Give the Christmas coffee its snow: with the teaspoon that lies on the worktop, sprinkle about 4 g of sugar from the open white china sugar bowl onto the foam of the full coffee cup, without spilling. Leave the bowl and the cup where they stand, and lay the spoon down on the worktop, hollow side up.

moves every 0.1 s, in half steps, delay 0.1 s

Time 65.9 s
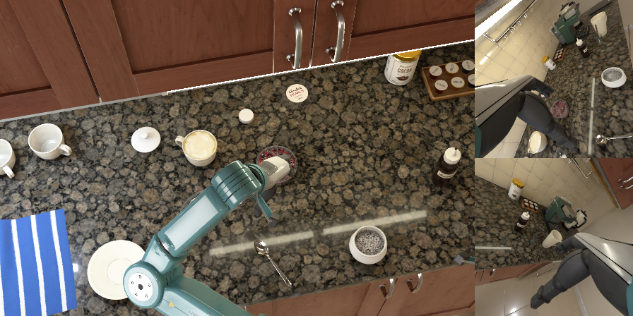C562 R620823361500600500557500582096t515488623i521606624m504606625e661787293 L511826400500600500443500418096t515512623i521394624m504394625e450825353

hold
Lm500502500
Li498500500m500519499
Li496500500m500544485
Li495500500m501555462
Lm502540457
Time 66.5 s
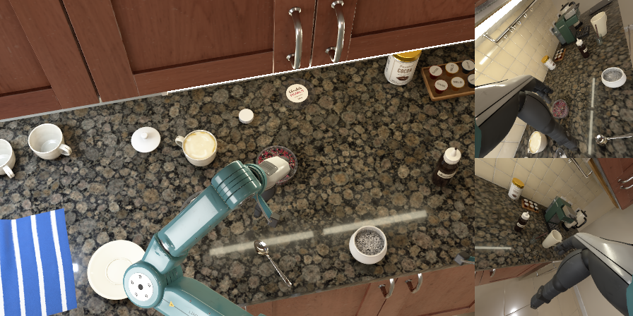C562 R620823361500600500557500582096t515488623i521606624m504606625e661787293 L511826400500600500443500418080t515512623i517394624m504439609e450825353

Li498500500m502517469
Lm501504487
Lm500501493
Li500501500
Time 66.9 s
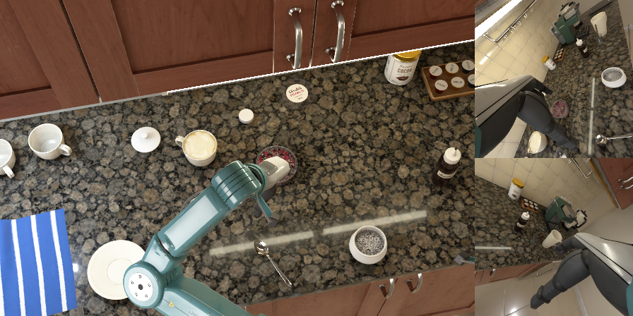C562 R620823361500600500557500582096t515488623i521606624m504606625e661787293 L511826400500600500443500418072t515512623i516395624m506456577e450825353

L501508496498502500500t500494501i500506501m500500497
L502520492496504499500t500489501i500511501
L502544484494508499500t500488501i500514498
L504570474490514498500t500489499i499514492
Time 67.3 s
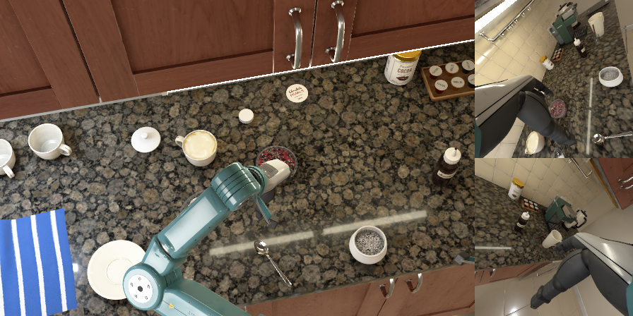C562 R620823361500600500557500582096t515488623i521606624m504606625e661787293 L511829399500600498441499419059t515504624i516404625m506456575e450826352

L505594464486520497500t500490493i500513484
L506606458482522498500t500488485i501511485
L507612456482524498500t500489484i501510491e488546448
L507614456482524498500t501490489i501510498
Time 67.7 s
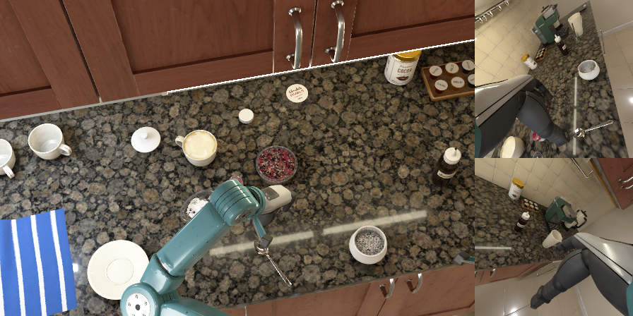C562 R620823361500600500557500582096t515488623i521606624m504606625e661787293 L512852390501599486429491430032t516487611i516424608m506456574e447839341

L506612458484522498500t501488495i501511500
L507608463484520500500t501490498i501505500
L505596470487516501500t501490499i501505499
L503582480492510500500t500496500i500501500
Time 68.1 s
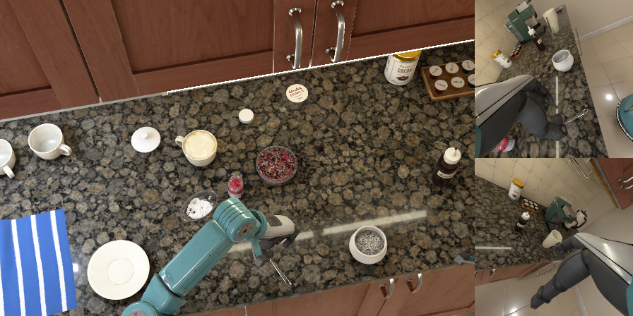C562 R620823361500600500557500582096t515488623i521606624m504606625e661787293 L514874381498597475419484443014t517474606i517433608m506456574e446845333

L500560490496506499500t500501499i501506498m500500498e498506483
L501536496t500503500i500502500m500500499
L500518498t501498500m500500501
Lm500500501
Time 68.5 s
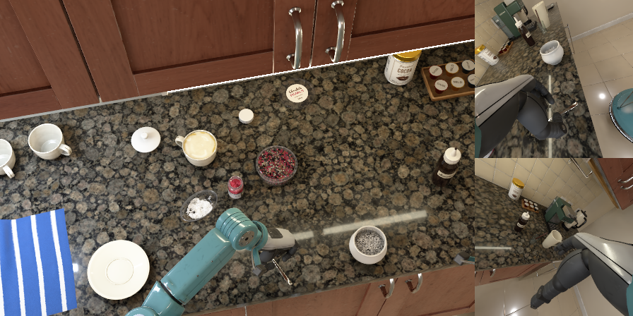C562 R620823361500600500557500582096t515488623i521606624m504606625e661787293 L514883380498596473418483446012t517474606i518436607m506457574e446846330

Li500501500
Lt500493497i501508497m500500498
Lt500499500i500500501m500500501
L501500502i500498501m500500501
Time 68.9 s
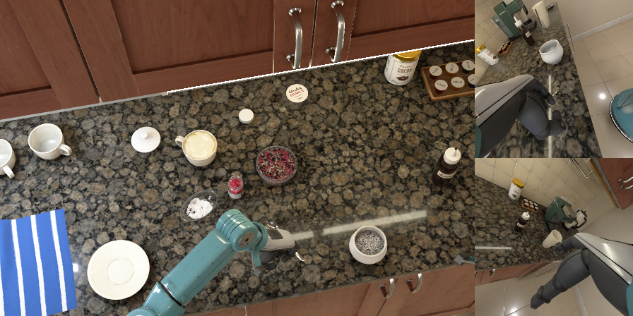C562 R620823361500600500557500582096t515488623i521606624m504606625e661787293 L514883380498596473418483445005t518468605i518440606m506457573e446846330

L506502510503498503500
L509504521507498506500
L518508535510496509500
L525510547514492510500
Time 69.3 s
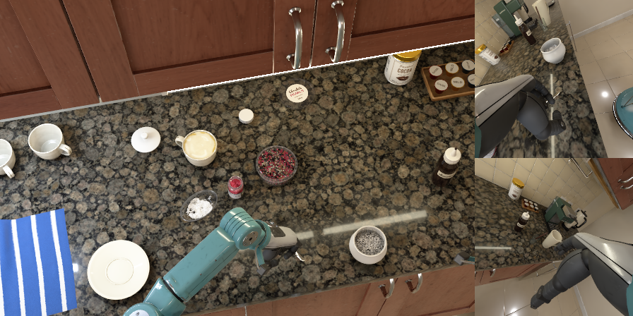C562 R620823361500600500557500582096t515488623i521606624m504606625e661787293 L516884384495597477420482443009t518470606i518436608m506457574e446844335

L528512552516492512500
L526512552516492512500
L519510540514494510500
L513506524509496504500
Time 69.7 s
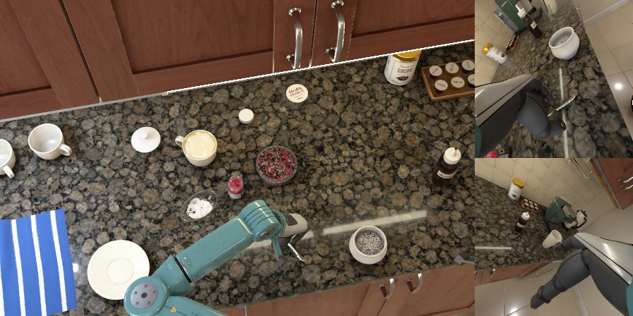C562 R620824361500600500557500582096t515488623i521606624m504606625e661787293 L521887395488598487424482437009t518470606i518436608m506457574e448837346

L506502510
L501500502502500500500
hold
hold
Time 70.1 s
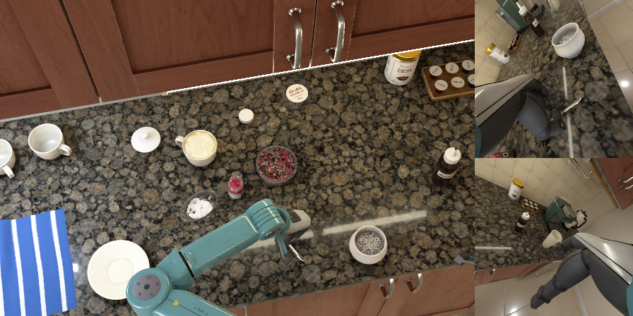C562 R620823361500600500557500582096t515488623i521606624m504606625e661787293 L521887396487598489425483436009t518470606i518436608m506457574e449836347

L500502500
L500504500
L500508500
L500510500
L500512500
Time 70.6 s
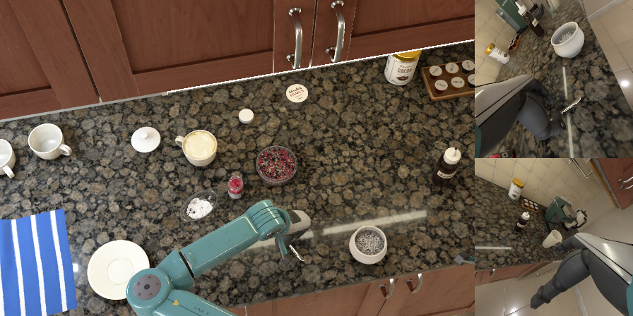C562 R620823361500600500557500582096t515488623i521606624m504606625e661787293 L521888396487598489425483436009t518470606i518436608m506457574e449836347

L500512500
L500512500
L500512500
L500512500
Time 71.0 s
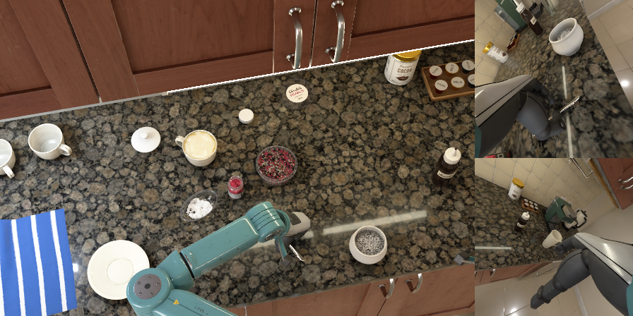C562 R620823361500600500557500582096t515488623i521606624m504606625e661787293 L521891396487598489425483436009t518470606i518436608m506457574e449836347

L500512500
L500510500e501492504
L500510500
L502508500
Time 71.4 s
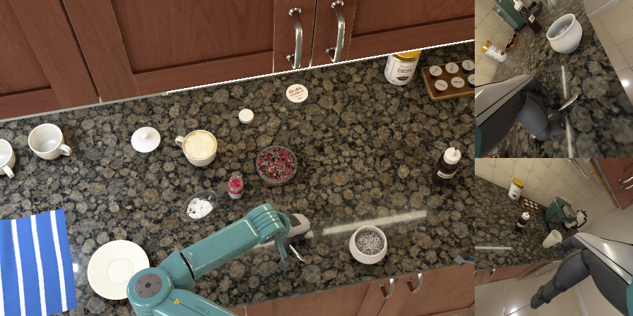C562 R620824361500600500557500582096t515488623i521606624m504606625e661787293 L521893396487598489425483437009t518470606i518436608m506457574e449835347

L500506500
L500504502
L500504500
L500504500
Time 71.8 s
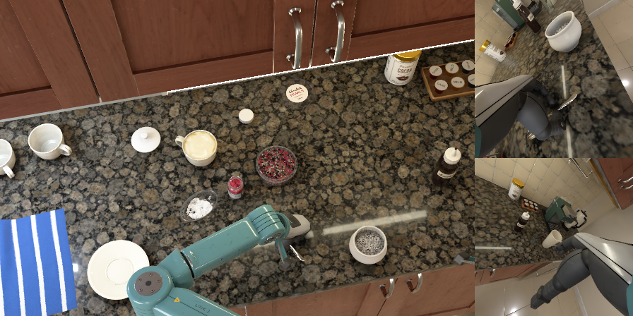C562 R620823361500600500557500582096t515488623i521606624m504606625e661787293 L521894396487598489425483436009t518470606i518436608m506457574e449835348

L500504500
L500504500
L500504500
L500504500
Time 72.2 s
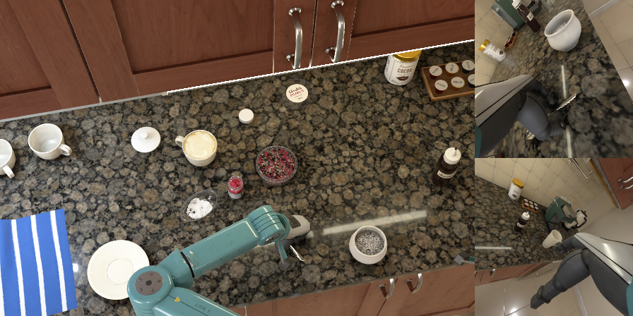C562 R620823361500600500557500582096t515488623i521606624m504606625e661787293 L522895396487599489425483436009t518470606i518436608m506457574e449835348

L500506500
Li499499500
L498500500
Li499498501
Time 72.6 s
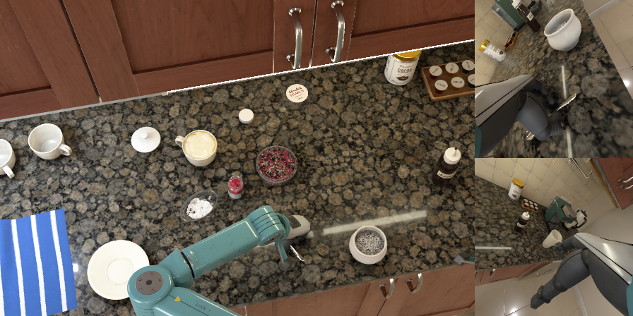C562 R620823361500600500557500582096t515488623i521606624m504606625e661787293 L522895396487599489425483436008t518470606i518437607m506457574e449835348

L500500500
hold
Li499499501
L500500500
Lt500495500i500504501
hold
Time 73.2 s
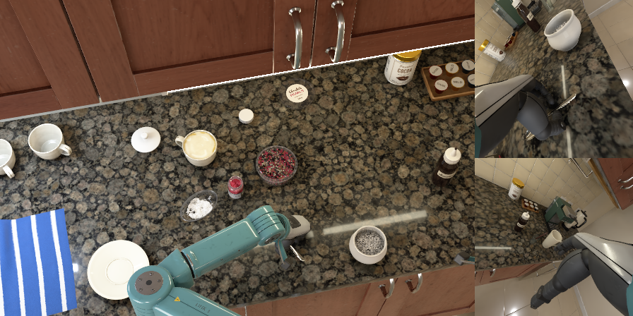C562 R620823361500600500557500582096t515488623i521606624m504606625e661787293 L522895396487599489425483436008t518469606i518437608m506457574e449835348

Li501505500
Lt500498500i501506500
Lt499500500i501506500
Lt500504500i501506500
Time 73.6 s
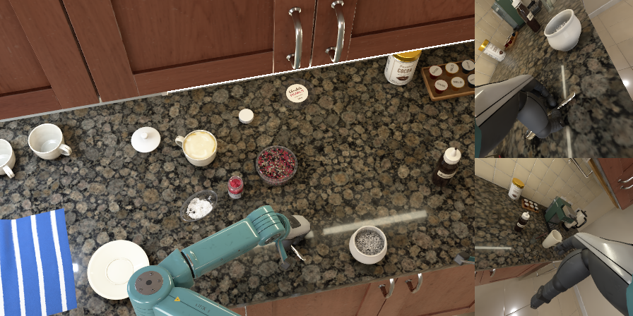C562 R620823361500600500557500582096t515488623i521606624m504606625e661787293 L522895396487599489425483436000t517465606i519444608m506457574e449835348

Li500505499
Lt501495498i501505497m500500499
Lt501486494i502510493m500500497
Lt500497500i500501500m500499500
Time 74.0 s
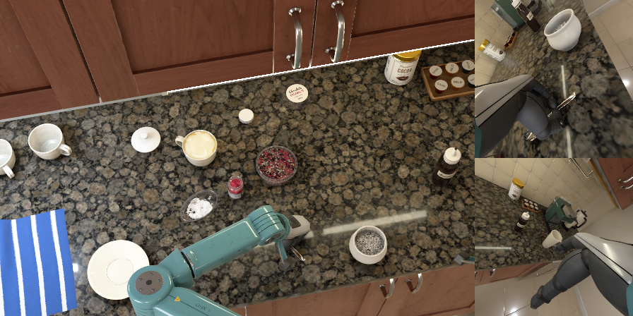C562 R620823361500600500557500582096t515488623i521606624m504606625e661787293 L522895396487599489425483436000t518465606i519448607m506457573e449835348

Lt500498499i500503499m500499500
Lt501498498i501504498m500500499
Lt501496497i501506497m500500498
Lt500495497m500500498
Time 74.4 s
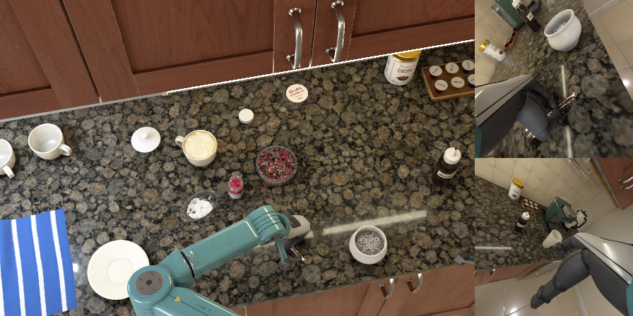C562 R620823361500600500557500582096t515488623i521606624m504606625e661787293 L522895396487599489425483436000t518465606i519449607m506456572e449835348

Lt500494497i501507497m500500498
Lm500500498
Lt501493496i502508496
hold
Lt501491495i502508495m500500499
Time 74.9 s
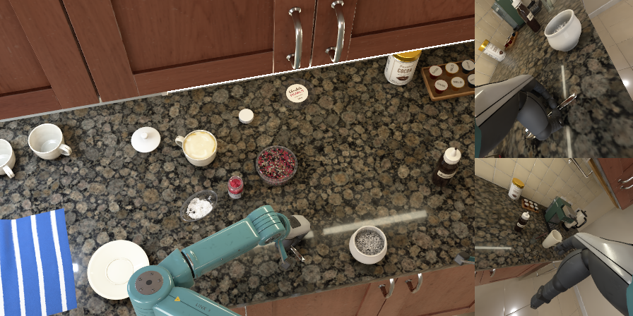C562 R620823361500600500557500582096t515488623i521606624m504606625e661787293 L522895396487599489425483436000t518466607i519449608m506456570e449835348

hold
Lt501490494i502509494m500500499
hold
Lt501489494i502510494m500500499
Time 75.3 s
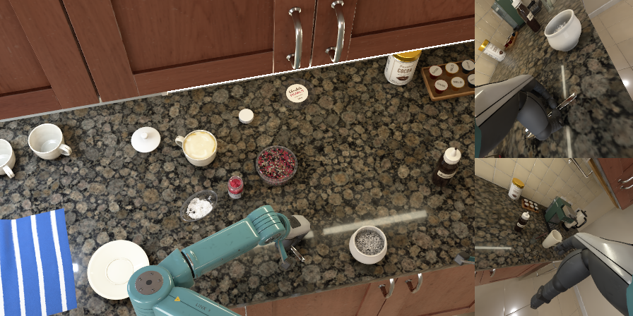C562 R620823361500600500557500582096t515488623i521606624m504606625e661787293 L522895396487599489425483436000t518466607i519449607m507456569e449835348

hold
Lt501488493i502511493m500500499
hold
Lt501487492i502512492m500500499
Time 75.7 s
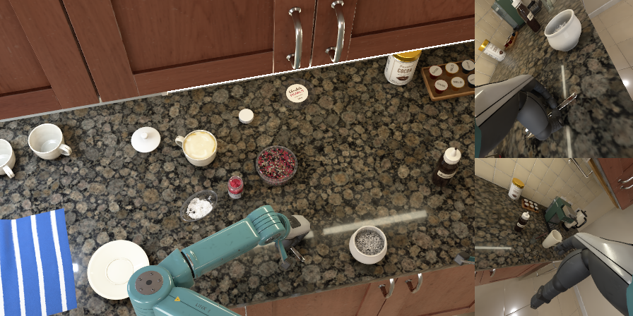C562 R620823361500600500557500582096t515488623i521606624m504606625e661787293 L522895396487598489425483436000t518466607i520449607m507456568e449835348

hold
Lt502485491i503513491m500500499
hold
L500498500
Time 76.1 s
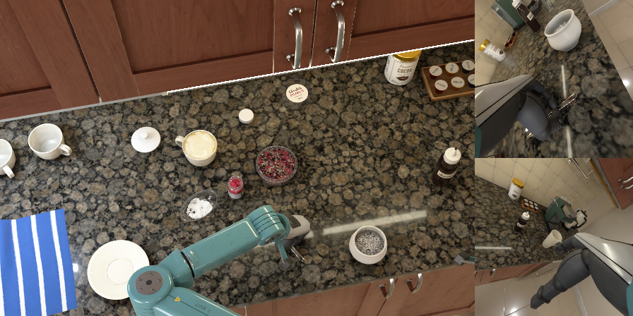C562 R620823361500600500557500582096t515488623i521606624m504606625e661787293 L522895396487598489425483436000t518466607i520449607m507456567e449835348

L500494500t502484490i503514490m500500499
L500488500
L500486500t502482488m500500499
L500482500i502511493m500499498
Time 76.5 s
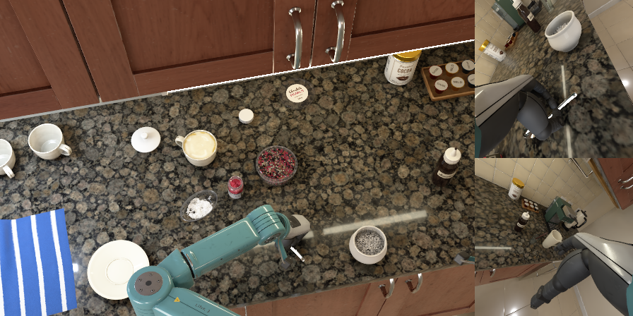C562 R620823361500600500557500582096t515488623i521606624m504606625e661787293 L521893396487599489425483436000t518466607i520452605m507456566e449836347

L500480500t501481487i502512492
L500476500
L500474500t502481487m500500499
L502468500
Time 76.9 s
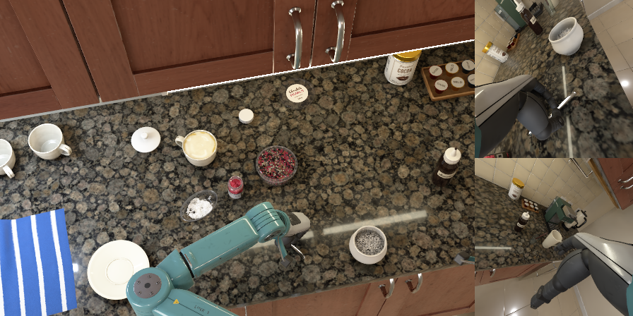C562 R620823361500600500557500582096t515488623i521606624m504606625e661787293 L521889396487599489425483436000t518465607i520452605m507455564e449836347

L502464500
L500458500
L500456500
L500458500
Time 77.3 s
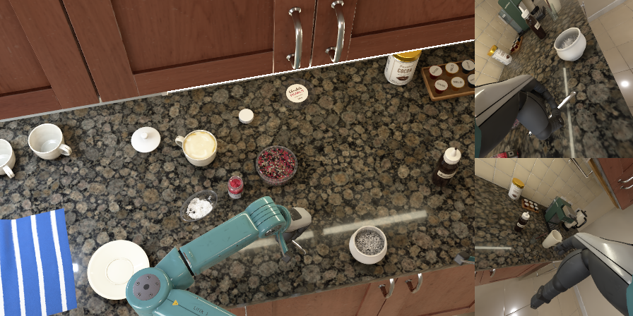C562 R620823361500600500557500582096t515488623i521606624m504606625e661787293 L522881396487599489425483436000t518465607i520452605m507455563e449836348

L500466500
L500480500
hold
hold
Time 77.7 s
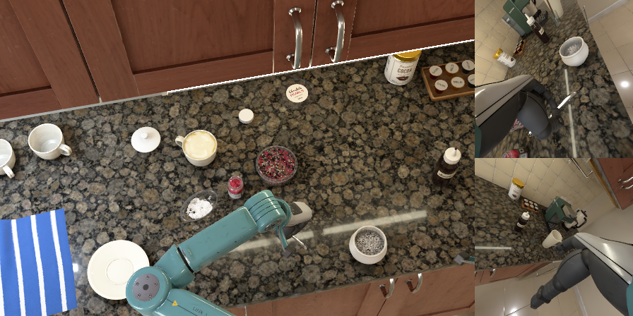C562 R620823361500600500557500582096t515488623i521606624m504606625e661787293 L522875396487599489425483436000t518465607i520452605m507455563e449835348

hold
L508498502496492501500t502481486i502512493m500500499
L517496506491480502500
L533494510484462504500
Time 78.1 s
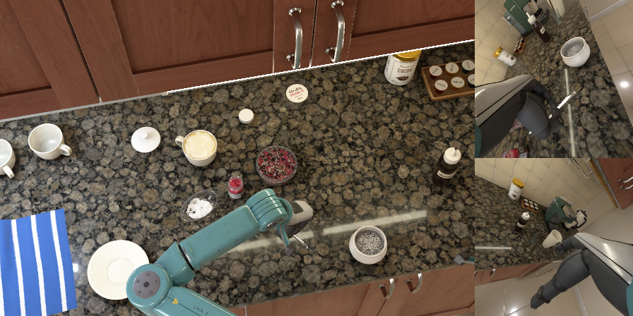C562 R620823361500600500557500582096t515488623i521606624m504606625e661787293 L523875396487598485429480432000t518464607i520452606m507455563e450832351

L546492515478448505500
L555490518475438502500t502481486i503513491
L559488519473430500500t502480484i503515489
L560488517472428497500e561422554
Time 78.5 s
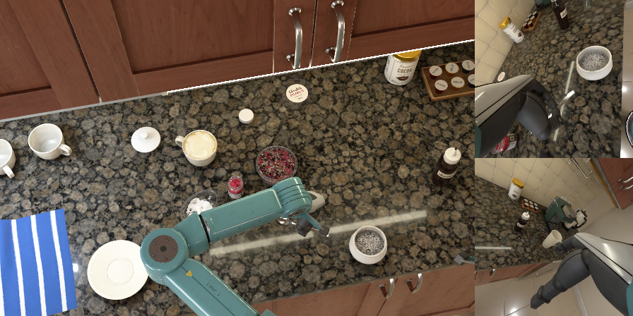C562 R620823361500600500557500582096t515488623i521606624m504606625e661787293 L533873399493594467457467416000t519464606i520452606m507455562e457818362

L558488516471428493500e557446543
L558490516472428489500e548464532
L558490516473426485500
L556488514476426482500
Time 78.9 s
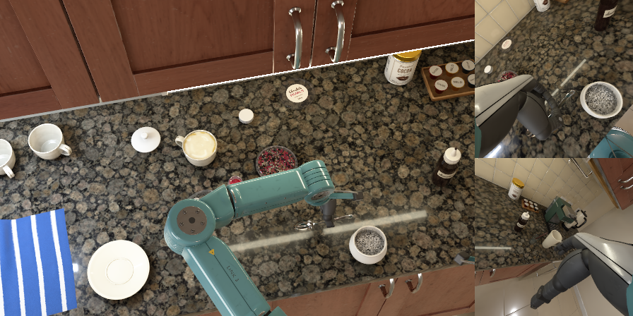C562 R620824361500600500557500582096t515488623i521606624m504606625e661787293 L548870402525583450506447415000t519464606i520452606m507455562e472804373

L555488511479428478500
L555490509483428475500
L555492509486428474500
L554494507488430474500
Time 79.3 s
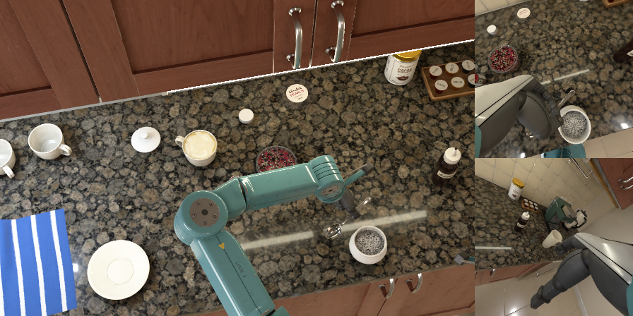C562 R620823361500600500557500582096t515488623i521606624m504606625e661787293 L561867405562569463536433435000t519464606i520452606m507455562e475802375

L552496507490434473500
L544506505493444478500e512506509
L533514502496458483500e514508510
L518518500498476489500
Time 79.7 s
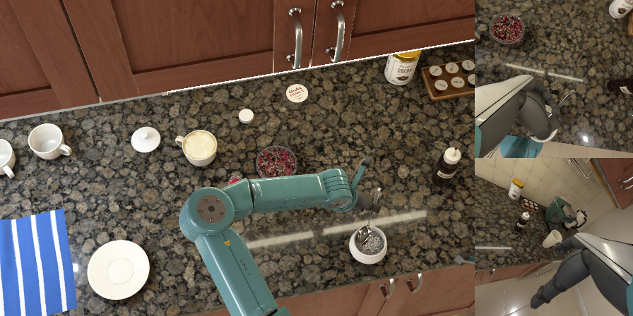C562 R620823361500600500557500582096t515488623i521606624m504606625e661787293 L570868406580558486546424454000t519464606i520452606m507455562e478801376

L508516500499488494500
L502510500
hold
hold
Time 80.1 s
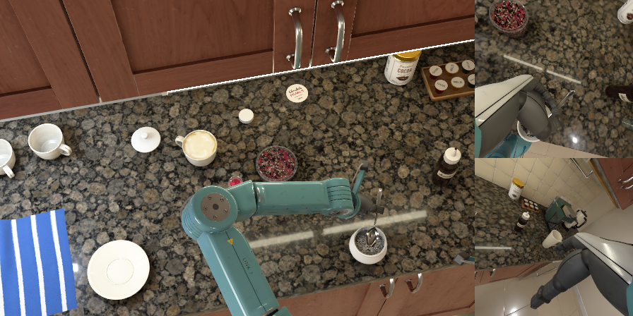C562 R620823361500600500557500582096t515488623i521606624m504606625e661787293 L572870407584554493547422458000t519464606i520452606m507455562e479802377

L500506500502500500500
L500514500504500499500
L502524499507502498500
L502528499507502496500
L500528498507500496500
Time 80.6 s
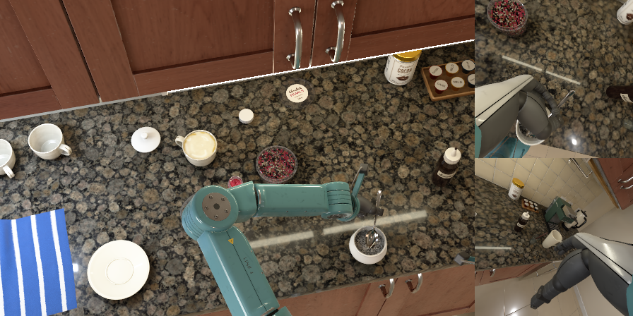C562 R620823361500600500557500582096t515488623i521606624m504606625e661787293 L573874407584553494546423455000t519464606i520452606m507455562e479804378

L500524498
L500516500502500499500
L500510500t502480484i503515490
hold
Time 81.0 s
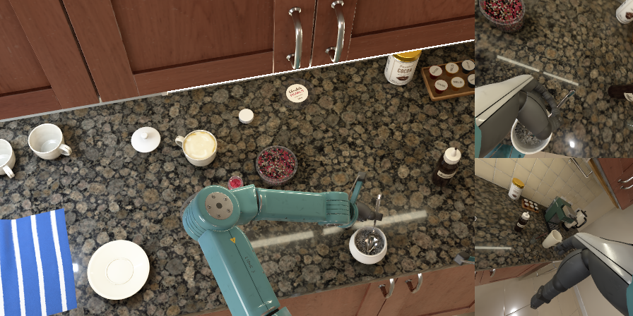C562 R620823361500600500557500582096t515488623i521606624m504606625e661787293 L573878406585552496544424453000t519464606i520452606m507455562e480805378

hold
hold
Lt501482486i503512492
Lt501483488i502510495m500500501
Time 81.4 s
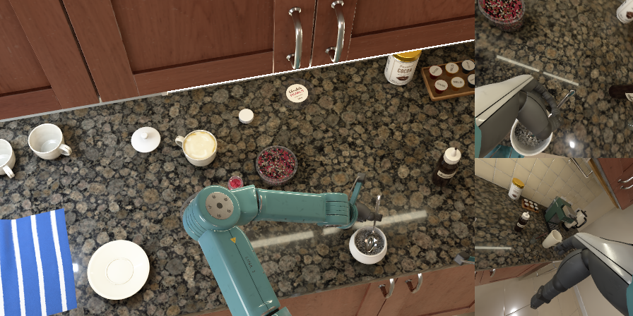C562 R620823361500600500557500582096t515488623i521606624m504606625e661787293 L573878406585552496544424453000t519464606i520452606m507455562e480805378

Lt501492502i499498510m499504511
Lt499515516i497473520m498494540
Lt495537517i500450517m497457559
Lt498547511i502455507m497441548
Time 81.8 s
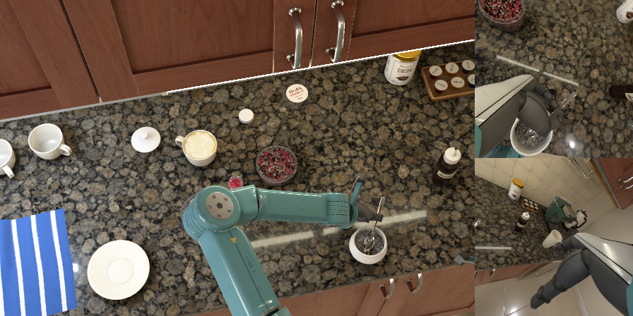C562 R620823361500600500557500582096t515488623i521606624m504606625e661787293 L573878406585552496544424453026t517478622i517425627m505449605e480805378

Lt500530503i504470498m499452521
Lt500515498m501478502
Lt499506498m501487499
hold
